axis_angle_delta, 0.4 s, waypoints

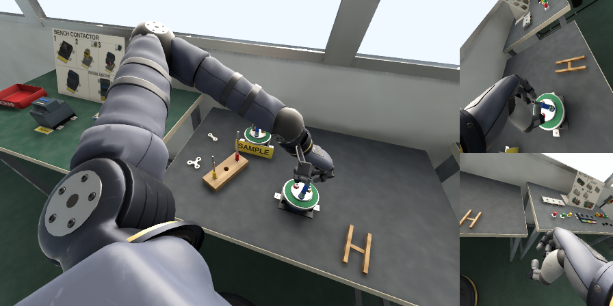R 360 -399 241, 0 26 -97, 100 0 0, 11, tips 17 28 106, 18 66 108, 6 43 74, -10 40 66, -21 39 59. L 477 158 148, 0 1 -100, -78 62 1, 8, tips 18 -31 107, 18 -64 108, 6 -43 74, -10 -40 66, -21 -39 60. Base. Head 50 47. Camera 102 61 606, 44 52 -73, 76 -65 0

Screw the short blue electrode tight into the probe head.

right position: 0.0 0.0 0.0; gripper: 1.1; thumb: 0.0 0.0 0.0; index: 0.0 0.0 0.0; middle: 0.0 0.0 0.0; ring: 0.0 0.0 -0.1; little: 0.0 0.0 0.0
left position: 0.0 0.2 0.1; rotation: 0.00 0.00 1.00 43.3; gripper: 0.8; thumb: -0.1 0.1 0.0; index: 0.0 0.0 0.0; middle: 0.0 -0.1 0.0; ring: 0.0 0.0 0.0; little: 0.1 0.0 -0.1
base: 0.0 0.0 0.0
